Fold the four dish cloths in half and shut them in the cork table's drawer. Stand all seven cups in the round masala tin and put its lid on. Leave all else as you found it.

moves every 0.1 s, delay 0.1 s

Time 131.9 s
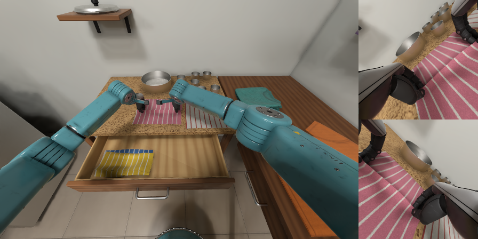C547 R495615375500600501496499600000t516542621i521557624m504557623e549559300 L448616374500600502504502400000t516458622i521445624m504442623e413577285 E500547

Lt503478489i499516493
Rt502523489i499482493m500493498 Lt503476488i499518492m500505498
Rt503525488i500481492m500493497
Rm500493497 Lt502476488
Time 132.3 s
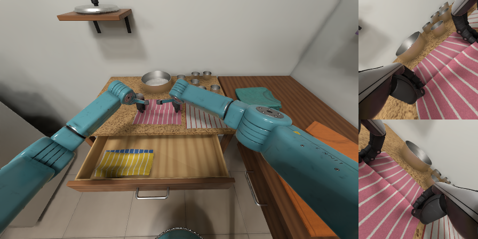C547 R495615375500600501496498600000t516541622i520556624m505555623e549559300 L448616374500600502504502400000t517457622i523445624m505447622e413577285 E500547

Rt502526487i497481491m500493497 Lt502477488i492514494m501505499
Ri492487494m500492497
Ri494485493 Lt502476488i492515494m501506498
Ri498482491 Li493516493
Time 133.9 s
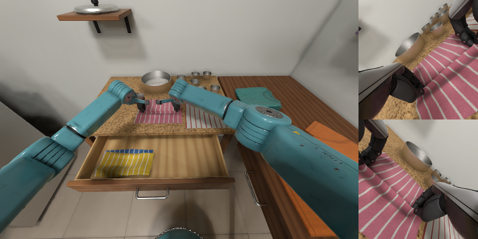C547 R494615375499600501496499600000t512547621i520554625m503556624e549559300 L449615373501600502503502400000t515456622i520446625m503449623e413577285 E500547

R502493500 L498493500
R502491500 L498491499
R502490500 L498490499
R502489500 L497488500
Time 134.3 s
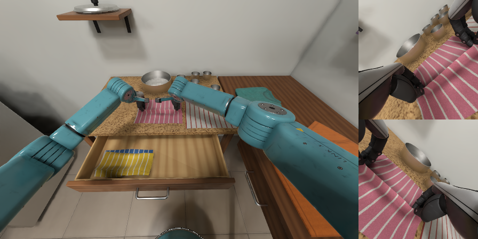C547 R494612374500600501496499600000t512547621i520554625m502555625e550557300 L449612373501600502504502400000t515456622i520446625m503449623e413576285 E500547

R502488500 L498488500
R502487500 L498487499
R503487500 L498487499
R503486499 L498486498
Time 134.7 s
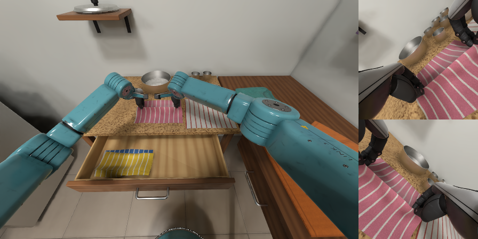C547 R494607374500600501496499600000t512547621i520554625m502555624e551555301 L449607373500600502504502400000t515456622i520446625m503449623e412575286 E500547

R503486498 L499486498
R503485497 L499485497
R504485496 L499484496
R504484496 L499484496
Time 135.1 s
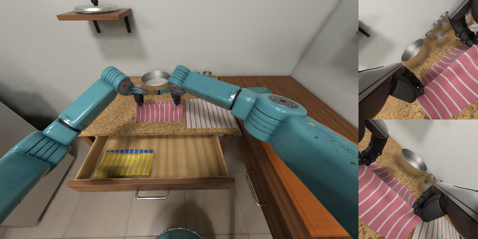C547 R494601373500600501496499600000t512547621i520554625m502555624e553553302 L449601371501600502504502400000t515456622i520446625m503449623e412573287 E500547

R504484497 L500484496
R504485496 L500485496
R504486495 L500486495
R504486495 L500487494
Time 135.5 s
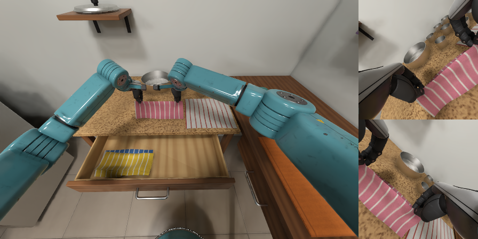C547 R495595371500600501496499600000t512547621i520554625m502555625e556550302 L450595369500600502503502400000t515456622i520446625m503449623e411571287 E500547

R505487494 L500487493
R505488492 L500488492
R505489492 L501488492
R505489492e510492501 L501489492
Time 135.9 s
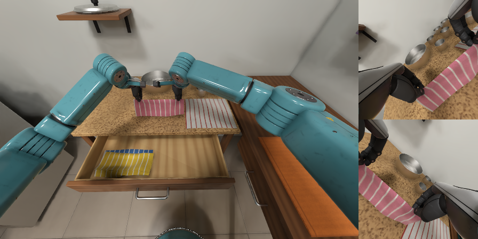C547 R496590368500600501496499600000t512547621i520554625m502555625e559549303 L451590366501600502503502400000t515456622i520446625m503449623e410570287 E500547

R505489492 L501489491
R506489492 L501489491
R505489492 L501489492
R504492495 L500493495
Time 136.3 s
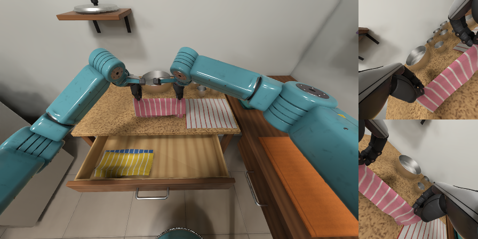C547 R498586364500600501496499600000t512547621i520554625m502555625e563546303 L453586362501600502504502400000t515456622i520446625m503449623e409569288 E500547

hold
L498499500
hold
hold
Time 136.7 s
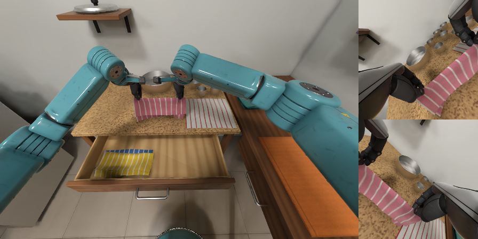C547 R498585363500600501496499600000t512547621i520554625m502555625e564545303 L453585361500600502504502400000t515456622i520446625m503449623e409569288 E500547

hold
hold
hold
hold
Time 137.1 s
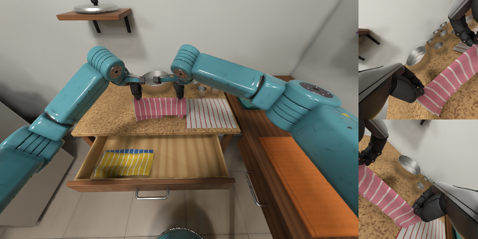C547 R498585363500600501496499600000t512547621i520554625m502555625e564545303 L453585361500600502504502400000t515456622i520446625m503449623e409569288 E500547

hold
hold
hold
hold
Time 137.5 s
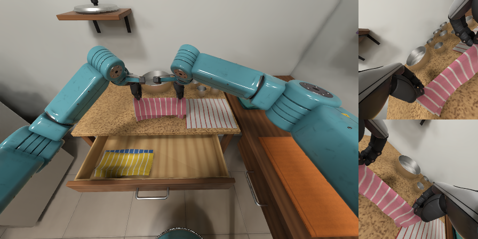C547 R498585363500600501496499600000t512547621i520554625m502555625e564545303 L453585361500600502504502400000t515456622i520446625m503449623e409569288 E500547

hold
hold
hold
B500500499
B495496490
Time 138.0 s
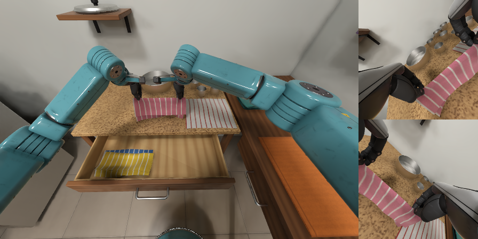C547 R498585363500600501496499600000t512547621i520554625m502555625e564545303 L453585361500600502504502400000t515456622i520446625m503449623e409569288 E500547

B487489475
B480483463
B480483463
B487489476
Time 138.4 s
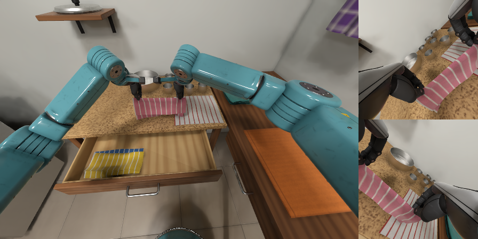C547 R498584363499600501496499600000t512547621i520554625m503555625e563545304 L453584362500600502503502400000t515456622i520446625m503449623e409569288 E500547

hold
hold
hold
hold
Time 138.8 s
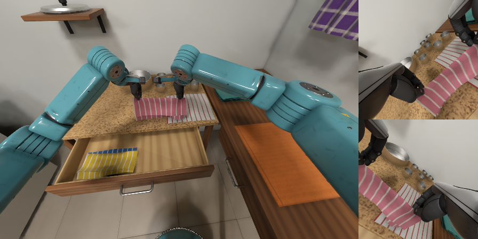C547 R498585363500600501496499600000t512547621i520554625m503555625e565545303 L453585361500600502504502400000t515456622i520446625m503449623e410569287 E500547

hold
hold
R500500500500500500500 L500500500500500500500
hold
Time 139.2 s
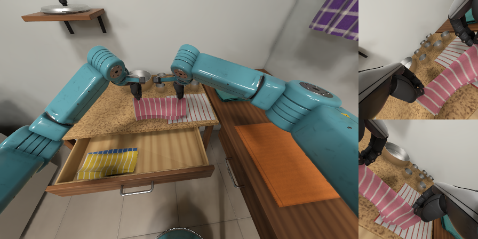C547 R498585363500600501496499600000t512547621i520554625m503555625e564545303 L453585361501600502504502400000t515456622i520446625m503449623e409569288 E500547

hold
hold
hold
hold
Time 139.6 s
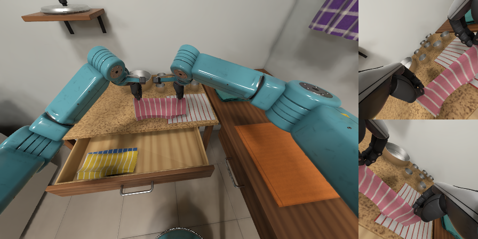C547 R498585363500600501496499600000t512547621i520554625m503555625e564545303 L453585361501600502504502400000t515456622i520446625m503449623e410569288 E500547

hold
hold
hold
hold
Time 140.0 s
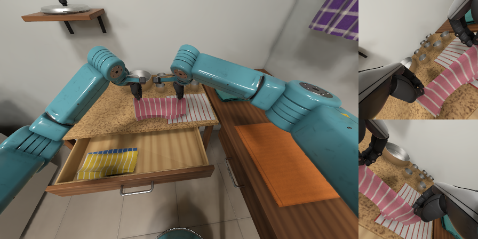C547 R498585363500600501496499600000t512547621i520554625m503555625e564545303 L453585361501600502504502400000t515456622i520446625m503449623e410569288 E500547

hold
hold
hold
hold
